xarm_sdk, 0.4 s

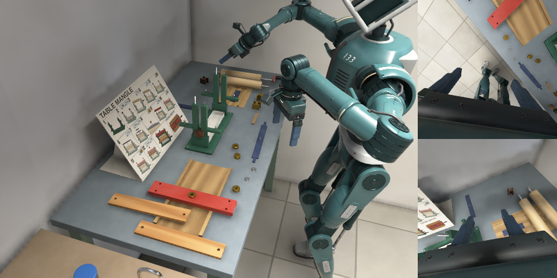R 532 -338 244, 63 -32 -71, -45 -89 0, 60. L 336 291 305, 1 0 -100, 34 -94 0, 110. Base. Camera 504 1197 952, 5 -79 -61, -100 -7 0
right.set_servo_cartesian([532.5, -338.4, 244.4, 179.9, -45.1, -26.6])
right.set_gripper_position(465)
left.set_servo_cartesian([336.4, 290.9, 305.1, 179.9, -0.4, 19.8])
left.set_gripper_position(850)
base.move(0.0, 0.0, 0.0)

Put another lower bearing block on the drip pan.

right.set_servo_cartesian([574.6, -429.0, 191.5, 180.0, -45.0, -29.5])
left.set_servo_cartesian([336.6, 290.7, 305.0, 180.0, -0.4, 19.8])
base.move(0.0, 0.1, 0.0)
